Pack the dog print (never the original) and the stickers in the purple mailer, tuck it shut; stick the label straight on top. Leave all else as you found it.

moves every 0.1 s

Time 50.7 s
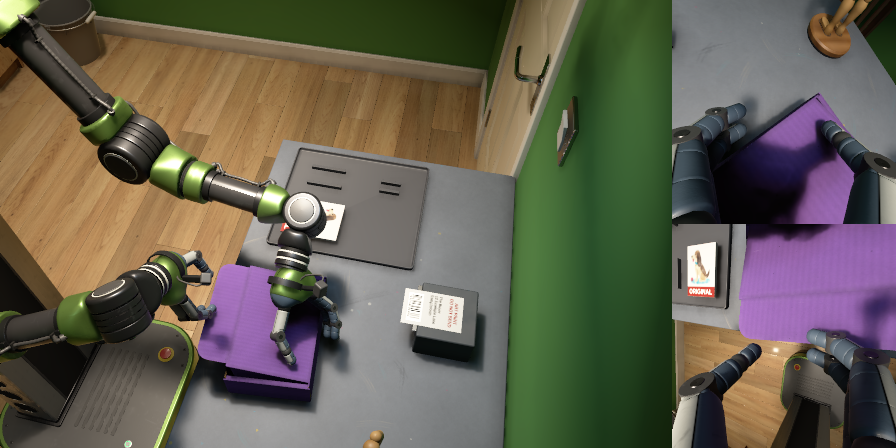C554 R439734381534589530500532405048t500467645i512532647m488532647e336710343 L488746360528573438428474436080t500549646i512453646m488452646e404697435

Ri500502500
hold
L499499500500500499500
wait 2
R498500501
hold
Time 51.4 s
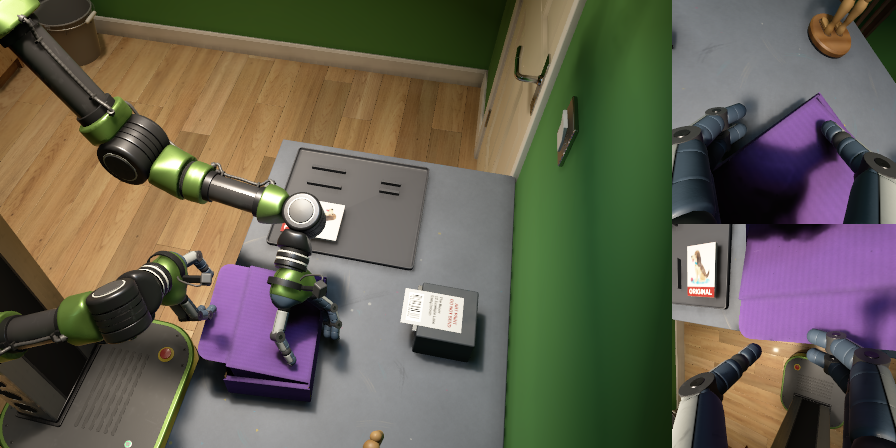C554 R439734381534589530500532405048t500467645i512532647m488532647e336710343 L488746360529573438427475436080t500549646i512453646m488452646e404697435

hold
hold
R497505500500500497500i500501500 L498499501500500503500
R495510501499500494500 L496499501500500505500
R493515501499500491500 L495498502500499507500
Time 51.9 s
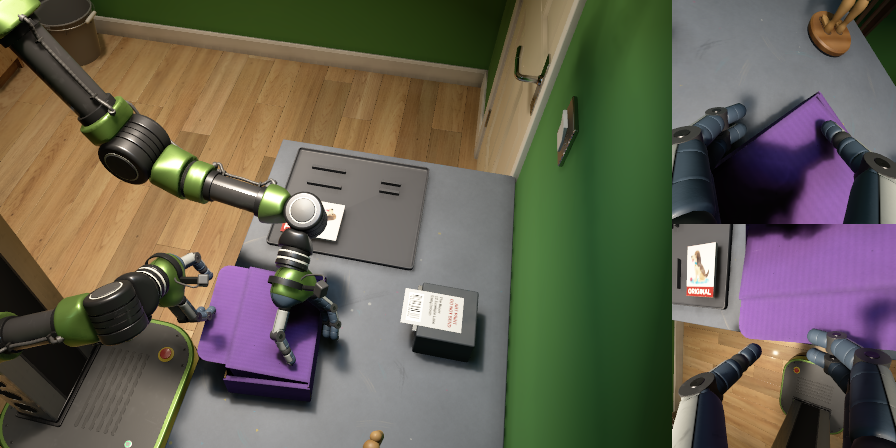C554 R438736381538588530501532405048t500467645i512533647m488532647e333710343 L487746360526574438428472436080t500549646i512453646m488452646e404697435

R493517501499500490500 L495498501501499508500
R495519500499500488500i500500501 L497498501501499509500
R497521500498500487500 L498498501501500510500
R500523500498500485500 L500498501501500510500
R502523501498500482500 L501497500501500510500
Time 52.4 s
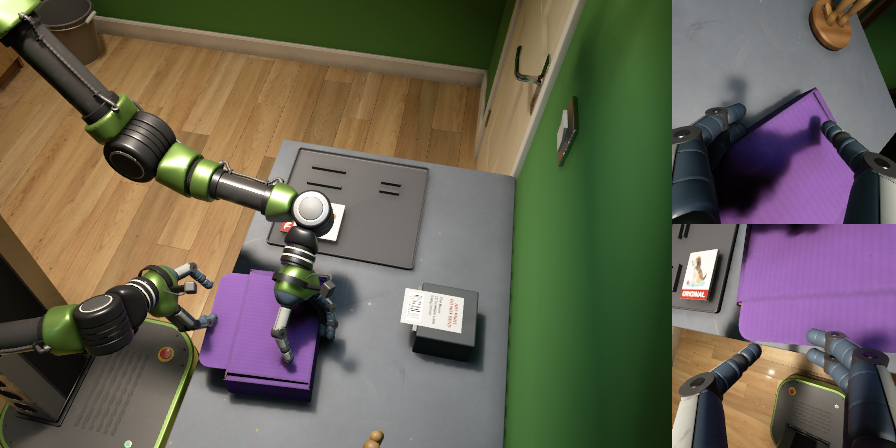C554 R437744381554579528507529404047t500467645i512532647m488532647e323709343 L486745361516578440434463435080t500549646i512453646m488452646e408694434

R501522501498500478500i500501500 L501498500501500509500
R500520500497500475500
R500519500497500473500m500501500 L499500500
R502517500497500473500 L499500500501500501500m500502500
R504513499497500476500i500504501 Lm500503500
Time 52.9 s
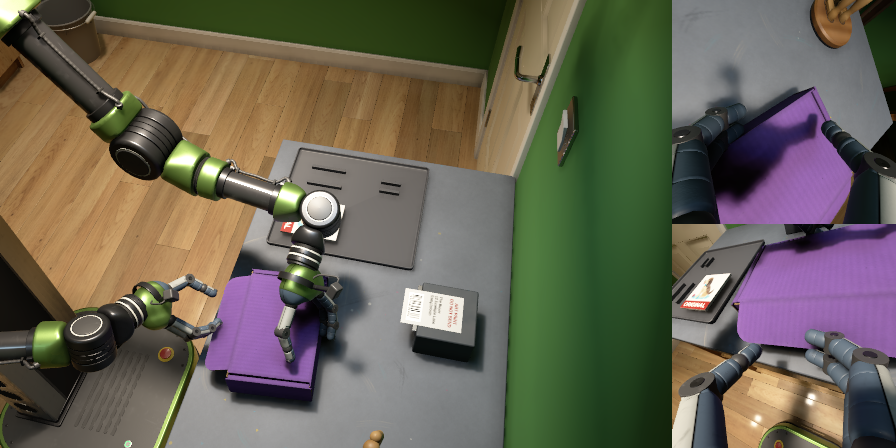C554 R438751381577558525516521404046t500467645i512530646m488530646e313707341 L487745361511579440436460435081t500549646i512453646m488450646e412692433

R506506499498500480500m500503500 Lm500504500
R508497499499500485500 Lm500505501
R509487500499499488500i500505501m500504501 Lm500507501
R511479499i500505501
R513474499500499495500m500506502 Lm500511501
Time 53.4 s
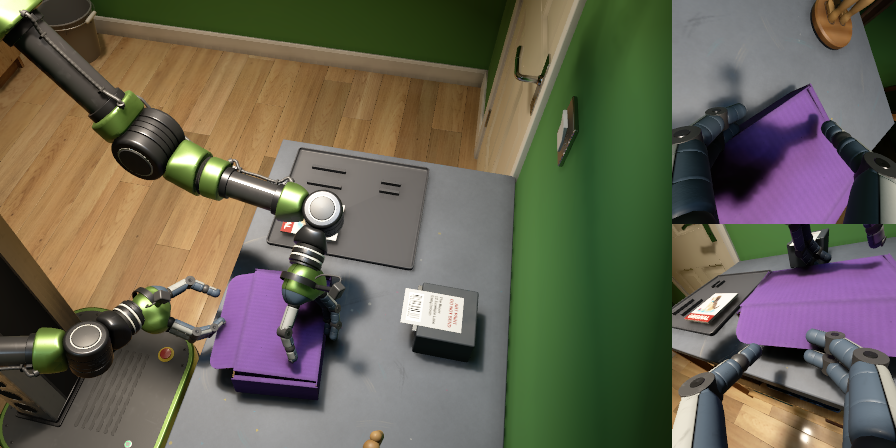C554 R440749380588540524520514403045t500467645i512531647m488528645e311707341 L488745361511579440435460435084t500549646i512453646m488444646e413691433

R516472499i500505500 Lm500513501
R518475499m500508502 Lm500516501
R517484500500500501500i500505501 Lm500517500
R514493500501499504500i500505502m500508502 Lm500519500
R512499500501499508500 Lm500518500
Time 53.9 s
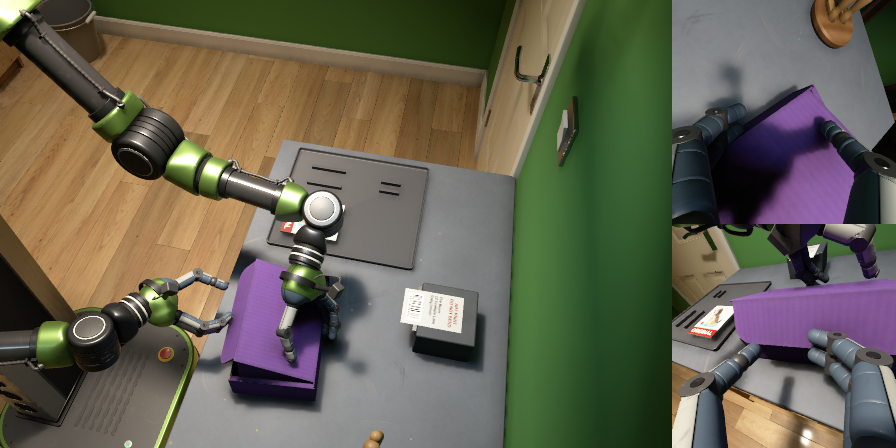C554 R446742380588541524519515403049t500467645i512533646m488534647e314707341 L487745361511580440435460435081t500549646i512453646m488451646e413691433

R511500499501499510500 Lm500516500
R511499499502499512500m500501500 L496500500499499498500
R511499499502499512500m500497499 L495500501499499495500m500511499
R508500500502500510500m500495499 L494500501499499491500
R504501500501500508500 L494501501499499488500m500509499
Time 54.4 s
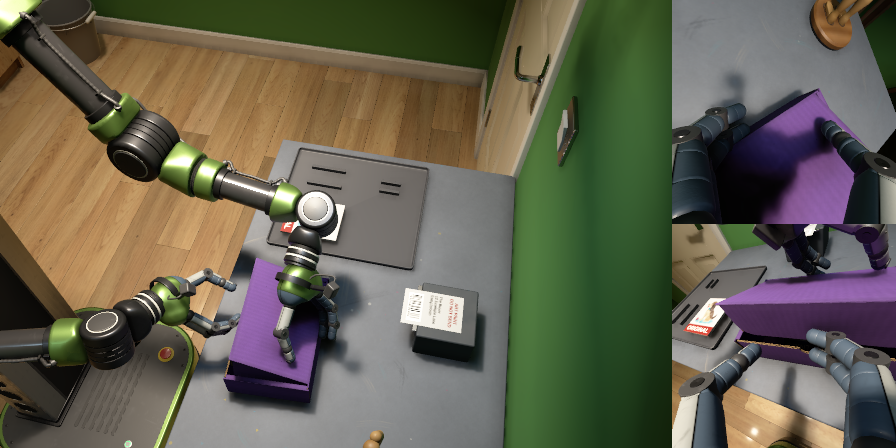C554 R449743379581553525517519403049t500467645i512532646m488534647e321709342 L487745361515578440434463435078t500549646i512453646m488456647e410693434

R500502501501500506500 L493501501498500486500m500507499
R497502501500499505500 L494501501498500484500
R493501502500499504500i500505502 L494502501498500483500m500505499
R490499502500499504500 L494503501499499483500m500504500
R488498502501500503500 L494504501499500485500m500502500
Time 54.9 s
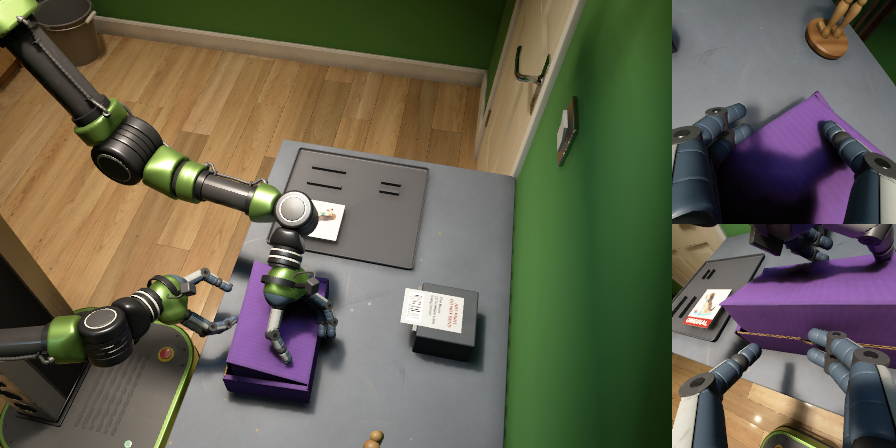C554 R447744380577559525516521403049t500467645i512534648m488532647e321709342 L486745361532571437427477436077t500549645i512453646m488458646e400699436

R488497501501500502500 L494504500500500488500m500500501
R490498501i500498499 L496505500500500492500m500498500
R495498500500500501500i500496498 Lt500499500m500497500
R498499500 Lm500497500
L498502500m500496500
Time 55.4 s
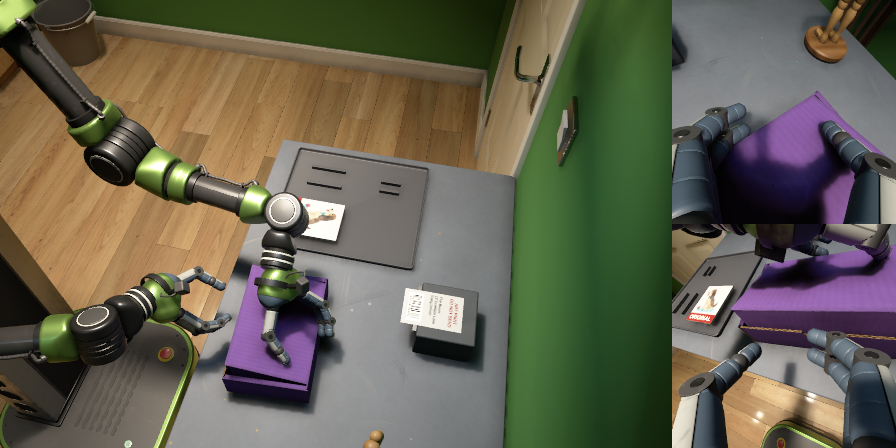C554 R444744380575561526515522404048t500467645i512532646m488532647e318708342 L485746361539566436425483436078t500549645i512453646m488455647e396701438

Lm500496500
hold
R498498498501500500500 L498502500501500498500
R495495484503500503500 L498503500501500495500
R491490467506500507500 L497504501500500492500
R488486453509501509500 L496505501500500489500
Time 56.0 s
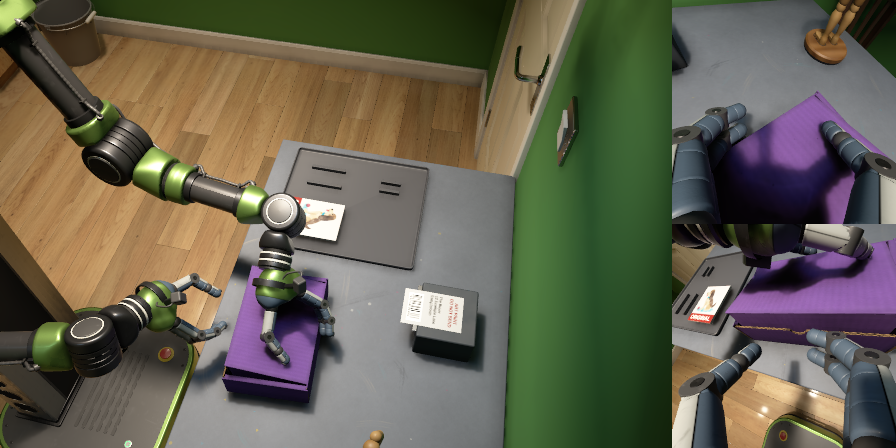C554 R442742373572563528514527405048t500467645i512532646m488532647e318708343 L485746361543564436424487436080t500549645i512453646m488453647e395702438

R487484447510501510500 L496506500500500487500
R488484450511501511500 L496505500500500486500t500499501
R490484456510501512500 L497505500499500486500
R496486467510501512500 L497505500499500487500
R503486477511501512500 L498505500500500489500
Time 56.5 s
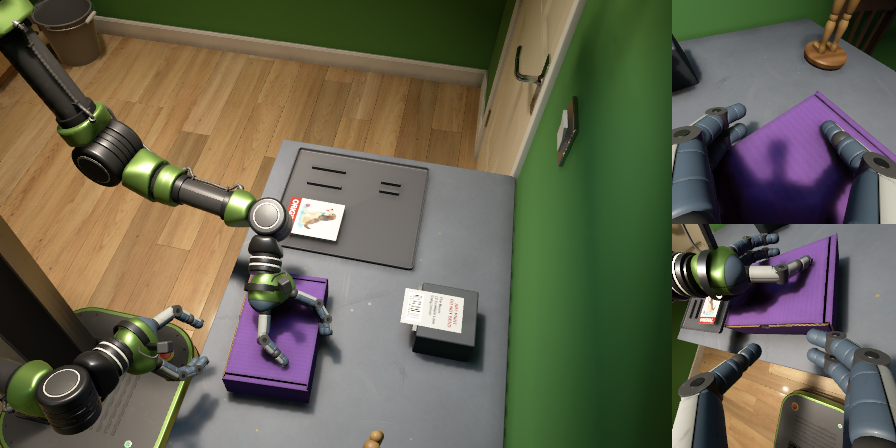C554 R438735355562569538507543410048t500467645i512532646m488532647e323709348 L484747361554553434423499436080t500549646i512453646m488453647e389704440

R514487484511501512500 L498504500500500492500
R523487487512501513500 L499501501
R531487487511501513500 L499495503
R535487487512501513500 L500486506
R537488488511501512500 L502475513503500497500
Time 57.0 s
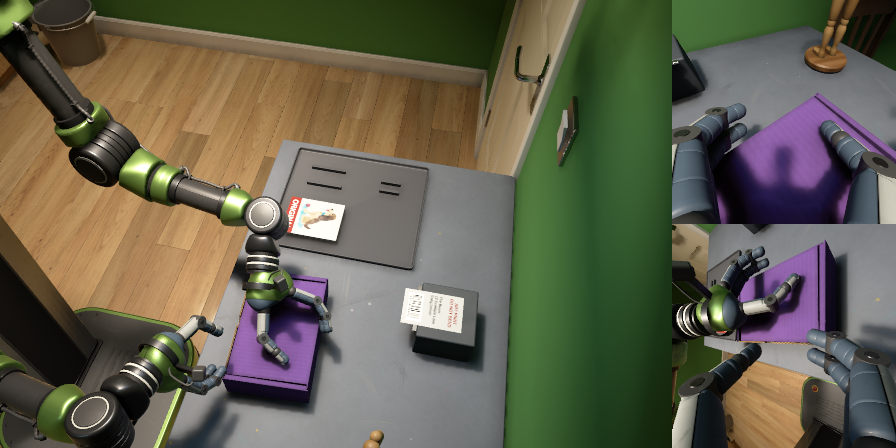C554 R447731349550572548497557418048t500467645i512532646m488532647e340710342 L484746362556550434423502436079t500549646i512453646m488453647e387705441

R537489490511501512500 L505468520504501495500t500500499
R533491492510501511500 L510465530507503491500t500501499
R528493494509501510500 L516467538510504487500
R523496496508501509500 L521475541512504485500
R519498499508501508500 L525484540512504484500
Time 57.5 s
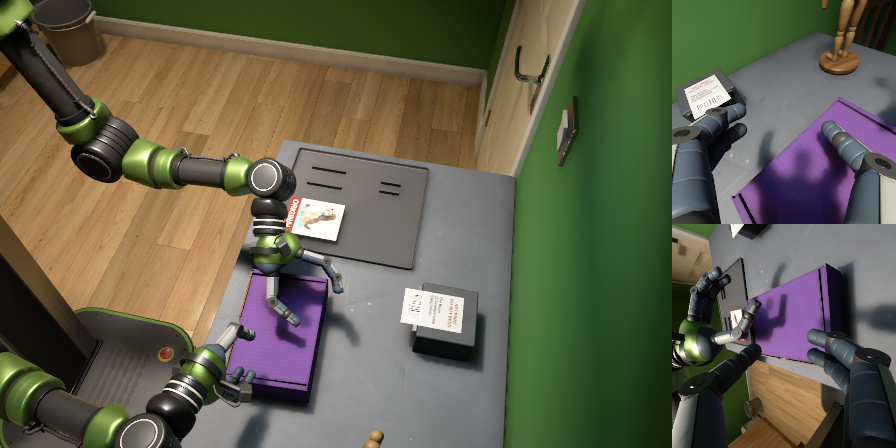C554 R461727346539571559486568428048t500467645i512532646m488532647e358707334 L489732374560550438422520441080t500549645i512453646m488453647e386705444

R515500501507501508500 L531491538513505484500
R513499502507501507500 L536494537514505483500
R512499503506501507500 L539496535514505483500
R511499504506501506500 L539497533513505483500
R509500504505501505500 L535497528511504485500
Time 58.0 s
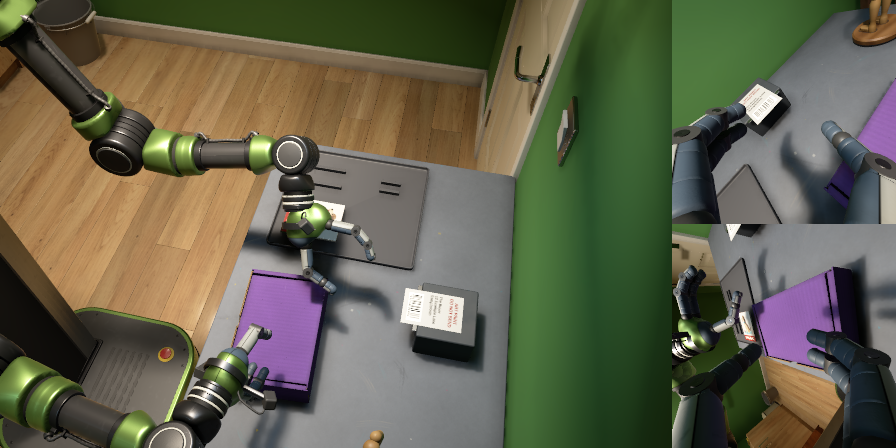C554 R468727347531568566476573436048t500467645i512532646m488532647e365704331 L507730391568545442428552455080t500549645i512453646m488453647e395702445

R506500503504501504500 L528497523510503488500
R503500502 L517498514
R501499501 L507498507503501497500
L501499502501500499500
R499499500500500500500
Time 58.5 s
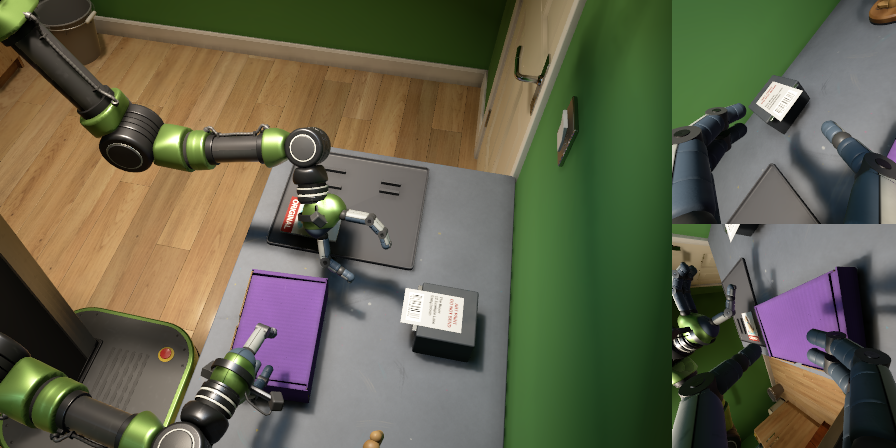C554 R469727348530567568474574438048t500467645i512532646m488532647e368703331 L513729396571543444431561461080t500549645i512453646m488453647e400700446

hold
R499499501 L500501500501500498500t500495500i500505500m500504500
R501499502 L504507496505502491500t500487500i500512500m500512500
R502499503 L509514493510505483500i500512500m500512500
R504500504 L512519490514507478500t500488500i500512500m500512500
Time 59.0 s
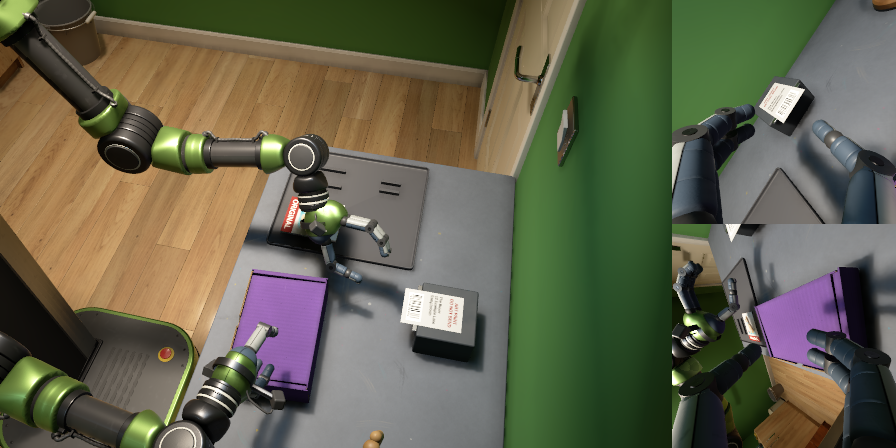C554 R470727348529567568473574438048t500467645i512532646m488532647e368703331 L515732395574538444439572468058t500538645i512463646m488463647e399701445

R505500505 L514521489516507475500t500488500i500512500m500512500
R505500505 L514521488516507475500t500488500i500512500m500512500
R505499505 L514521488516507474500t500488500i500512500m500512500
R505499505 L515521488516507474500t500497499i500503499m500503499
R506499505 L517521487516506476500t500489497i500509498m500509498
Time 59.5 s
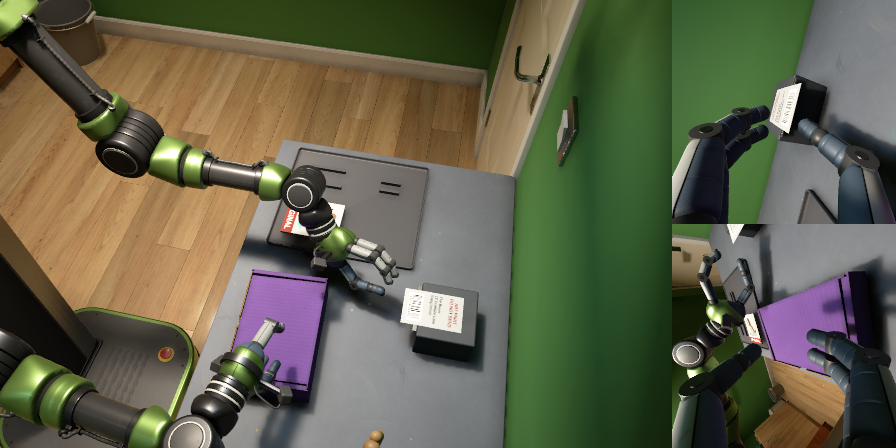C554 R473727351529567568473574438048t500467645i512532646m488532647e370702331 L522741390579522443469595493031t500524645i512477646m488476646e400700442

R505499505 L519518486512504481500t500499500i500501500m500501500
R505499504 L521513485508503487500t500490498i500507499m500508499
R504499504 L520509485t500501502i500500501m500500501
R503499503 L519505486t500496499i500504499m500504499
L512503490t500504502i500498501m500498501
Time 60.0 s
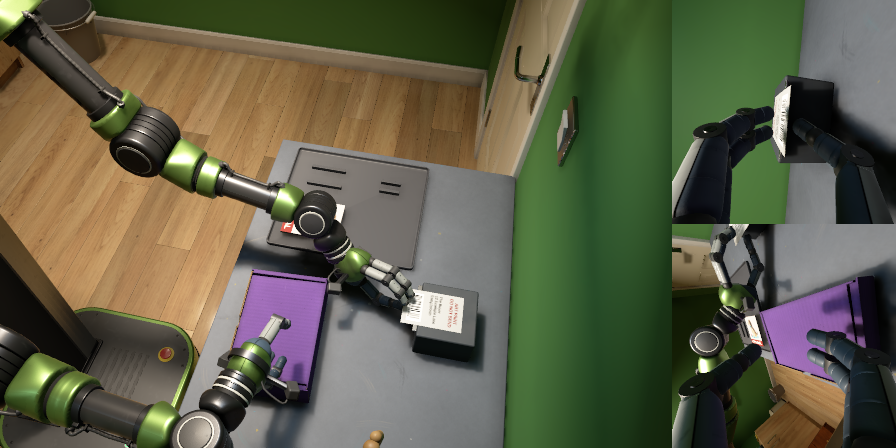C554 R475727352529567568473574438048t500467645i512532646m488532647e372702331 L531747383580515442483599503019t500518644i512482646m488482646e409694438

Lt500503501i500499501
L500499499i500498501m500498501
hold
L499498501
hold
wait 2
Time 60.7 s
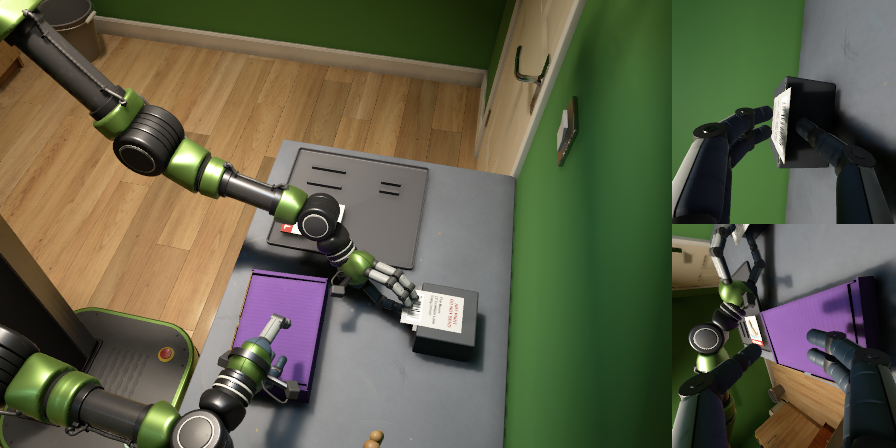C554 R475727352529567568473574438048t500467645i512532646m488532647e372702331 L532747382580516442483598503024t500521645i512480647m488480647e412692437

L499499501
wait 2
Lt500495500i500505500m500505500
hold
Lt500495500i500505500m500505500
Lt500495500i500505500m500505500
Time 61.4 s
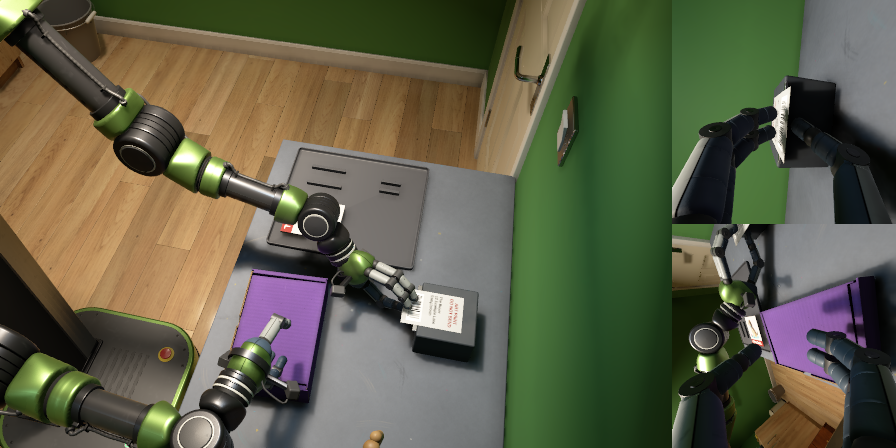C554 R475727352529567568473574438048t500467645i512532646m488532647e372702331 L532747383580516442483598503014t500516645i512485647m488485647e412692437

Lt500495500i500505500m500505500
Lt500495500i500505500m500505500
Lt500495500i500505500m500505500
Lt500495500i500505500m500505500
Lt500495500i500505500m500505500
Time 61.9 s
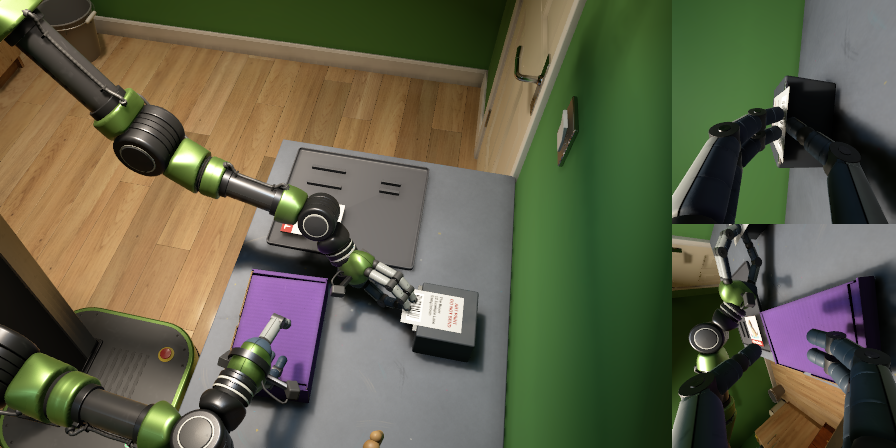C554 R475727352529567568473574438048t500467645i512532646m488532647e372702331 L532747383580516442483598503000t500508646i512492647m488491647e412692437

Lt500499500i500501500m500501500
Lt500497498i500502499m500503498
Lt500496498
Lt500495498i500504498m500505498
hold
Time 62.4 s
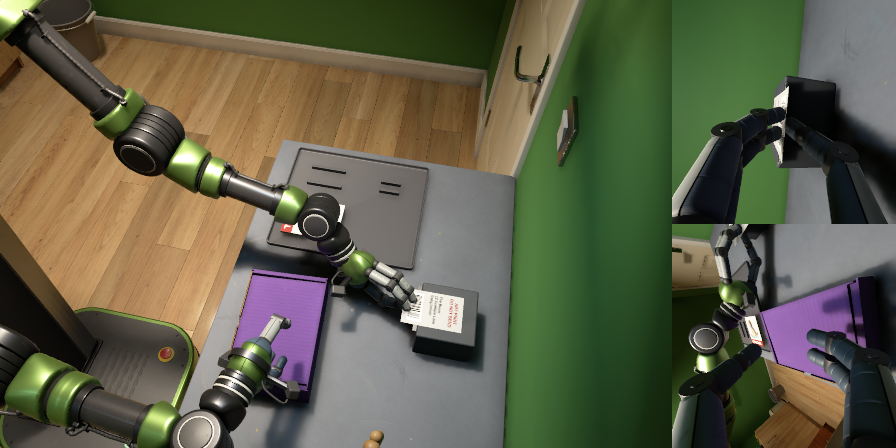C554 R475727352529567568473574438048t500467645i512532646m488532647e372702331 L532747382580516442483598503000t500507645i512493646m488492647e412692437

hold
Li500503499
hold
hold
L498498501
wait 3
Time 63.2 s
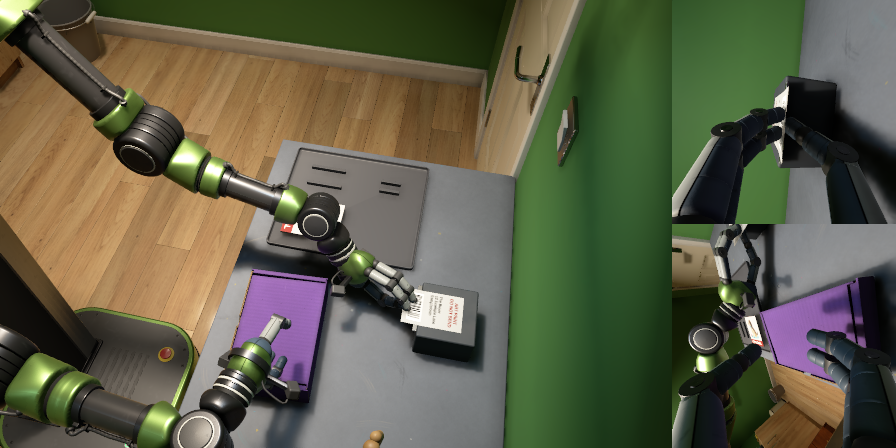C554 R475727352529567568473574438048t500467645i512532646m488532647e372702331 L532747382580516442483598503000t500507645i512493646m488492647e411692437

L493488502
L487476503
L474468505
L463465508
L451469508
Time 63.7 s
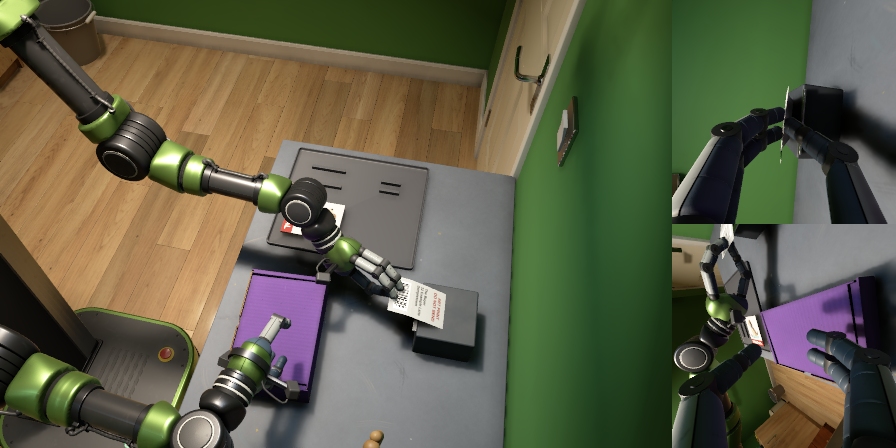C554 R475727352529567568474574438048t500467645i512532646m488532647e372702331 L523737384580516442482598503000t500507645i512493646m488493647e401699439

L443474507500500500500
L436482500500499501500
L432488494500499503500
L429494487501498504500
L428497484501498505500
